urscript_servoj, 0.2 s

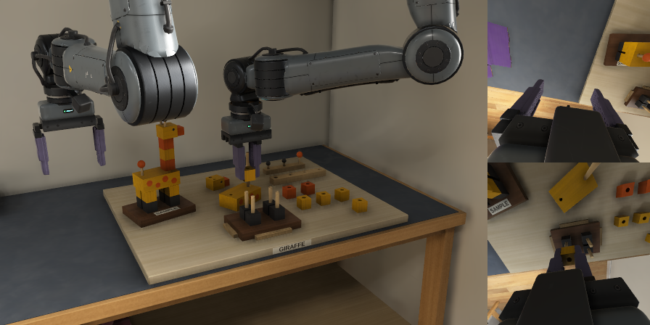R joints -10 9 -48 101 29 -87 21, 260 -44 138, 0 0 -100, -2 -100 0, 24. L joints -18 -3 10 114 1 -96 -12, 321 301 201, 0 0 -100, 0 -100 0, 94. Torso joints 772. Base. Camera -684 421 522, 85 -41 -33, -44 -90 -2
servoj([-0.1826, 0.1653, -0.8293, 1.7615, 0.5091, -1.5129, 0.3578]) # right
rq_move(190) # right
servoj([-0.3168, -0.0529, 0.1706, 1.9950, 0.0253, -1.6735, -0.2037]) # left
rq_move(0) # left
set_torso([0.772])
set_base([0.000, 0.000, 0.0000])

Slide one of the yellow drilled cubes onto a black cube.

servoj([-0.1697, 0.1445, -0.8348, 1.7327, 0.5072, -1.5043, 0.3628]) # right
rq_move(214) # right
servoj([-0.3162, -0.0541, 0.1716, 1.9945, 0.0252, -1.6740, -0.2049]) # left
set_base([0.000, 0.000, -0.0001])
